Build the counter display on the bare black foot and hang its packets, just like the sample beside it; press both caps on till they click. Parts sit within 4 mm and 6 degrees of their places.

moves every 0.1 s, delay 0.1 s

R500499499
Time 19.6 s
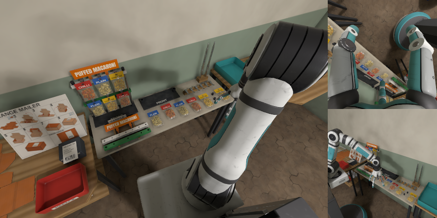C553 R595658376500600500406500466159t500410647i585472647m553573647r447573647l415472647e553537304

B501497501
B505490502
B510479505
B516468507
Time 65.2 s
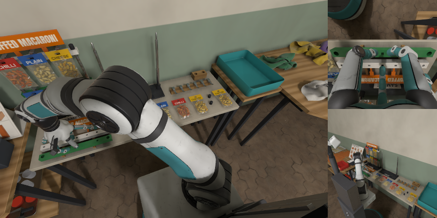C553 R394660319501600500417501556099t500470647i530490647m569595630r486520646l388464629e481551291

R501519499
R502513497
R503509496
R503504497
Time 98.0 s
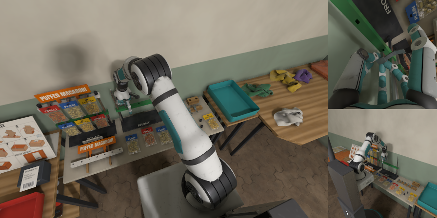C553 R432691408482598510407486466010t500480645i589471645m505507643r495507643l468489651e492570333

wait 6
R501505500
R501511500500501500500
R501511500
R501507500
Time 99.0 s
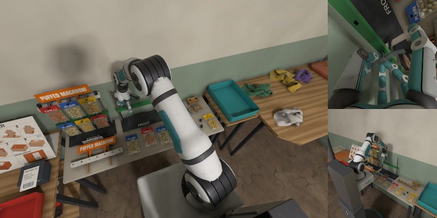C553 R432693408482598510407487467010t500480645i589471645m505507643r495507643l468489651e492572334

hold
R502504498
hold
hold
R502501498
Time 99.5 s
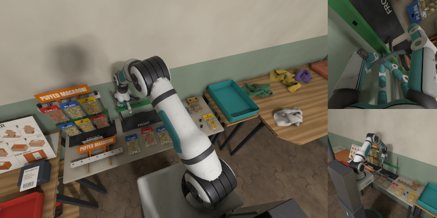C553 R431694408482598511407487467010t500480645i589471645m505507642r495507643l468489651e491573335

R503498499
R503501499
R502504499
hold
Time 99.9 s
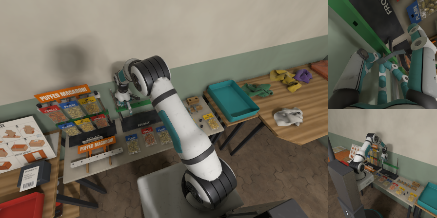C553 R432694408482598511407486467010t500480645i589471645m505507643r495507643l468489651e492573334

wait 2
R502501499
R502498498
R500498498
R499499498
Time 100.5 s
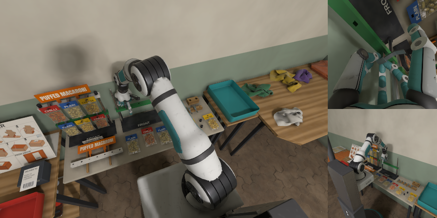C553 R432694408482598511407487467010t500480645i589471645m505507643r495507643l468489651e492573334

R500502498
R501504499
R501504499
hold
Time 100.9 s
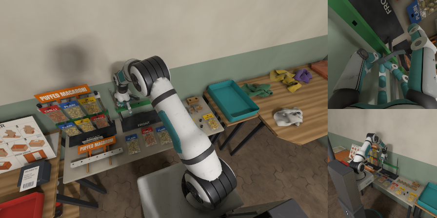C553 R431694408482598511407487467010t500480645i589471645m505507642r495507643l468489651e491573335

hold
hold
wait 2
R501501498
R501498498
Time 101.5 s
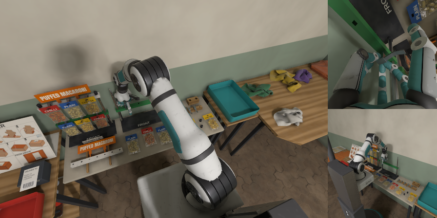C553 R431694408482598511407487467010t500480645i589471645m505507643r495507643l468489651e491573334

R502498499
R502500501
R502502501
R502503500
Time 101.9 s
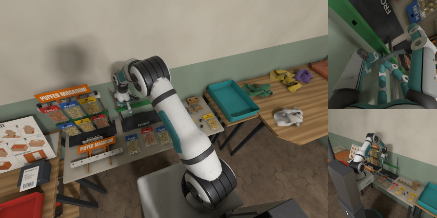C553 R431694408482598511407487467010t500480645i589471645m505507643r495507643l468489651e491573334

R502502499
hold
hold
hold
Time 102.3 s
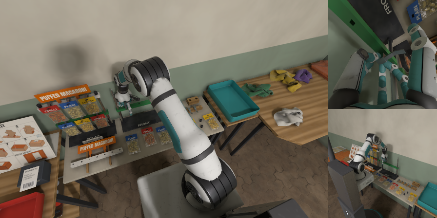C553 R431696408482598511407487467010t500480645i589471645m505507643r495507643l468489651e491574335

R501502500
R500506499
R500507499
R501506499
R501504499
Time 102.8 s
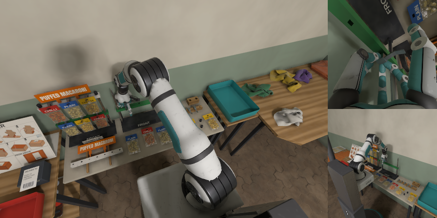C553 R431698408482598511407487467010t500480645i589471645m505507643r495508643l468489651e490575335

hold
hold
hold
hold
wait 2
